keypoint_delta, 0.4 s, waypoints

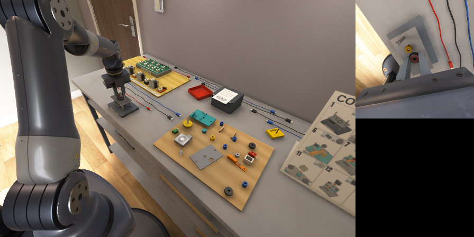R -279 447 659, -4 100 2, 81 2 58, 21. Base. Camera 522, 0 67 74, 100 0 0

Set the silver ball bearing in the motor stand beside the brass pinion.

R501501501487499488512501506 B500500500
